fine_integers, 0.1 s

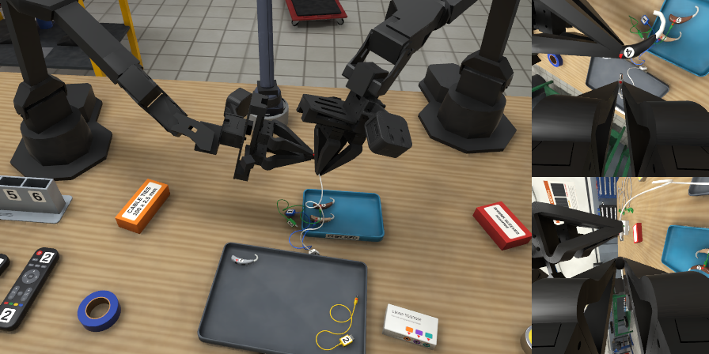R 326 31 184, 17 96 -22, 1 -23 -97, 8. L 370 50 187, 15 -38 -91, -9 91 -40, 4. Camera 826 -71 633, -71 6 -71, 9 100 -1
32619,3115,18374,-17935,1156,-1641,847,36991,5026,18708,-1844,29492,-6040,383

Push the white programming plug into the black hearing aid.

32618,3108,18355,-17953,1164,-1635,364,36696,4983,18648,-1844,29506,-6029,0
